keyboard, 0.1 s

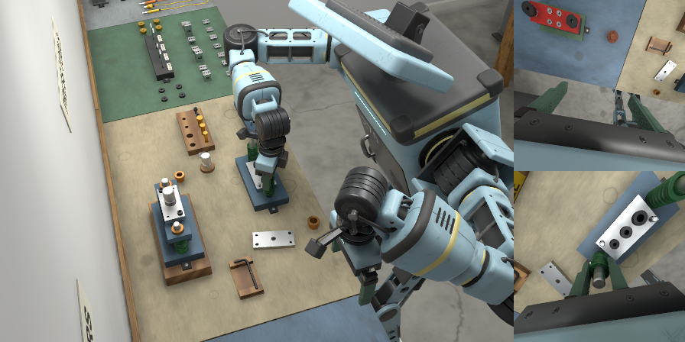R -11 1094 1022, -7 100 3, 30 0 95, 30. L 137 856 567, 0 100 0, -30 0 95, 110. Base. Camera 2060, -3 72 70, 100 4 0

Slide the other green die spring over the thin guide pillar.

R> f4 x30
